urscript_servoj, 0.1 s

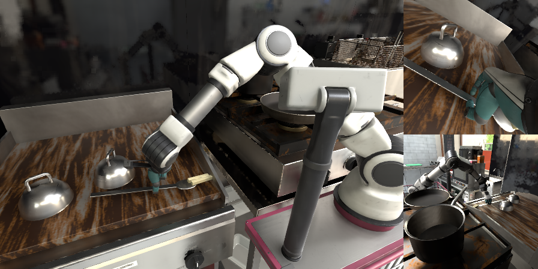R joints -43 47 42 96 -76 67 133, 571 478 7, -2 11 -99, 98 -18 -4, 6, tips 17 31 108, 18 59 109, 6 45 63, -10 43 56. Camera -6 533 497, 83 -32 -46, -36 -93 -1
servoj([-0.7547, 0.8206, 0.7328, 1.6762, -1.3284, 1.1615, 2.3199])
rq_move(240)
set_thumb([0.017, 0.031, 0.108])
set_index([0.018, 0.059, 0.109])
set_middle([0.006, 0.045, 0.063])
set_ring([-0.010, 0.043, 0.056])

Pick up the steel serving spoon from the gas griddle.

servoj([-0.7536, 0.8196, 0.7330, 1.6773, -1.3286, 1.1610, 2.3189])
rq_move(255)
set_thumb([0.019, 0.048, 0.097])
set_index([0.022, 0.044, 0.099])
set_ring([-0.010, 0.042, 0.056])
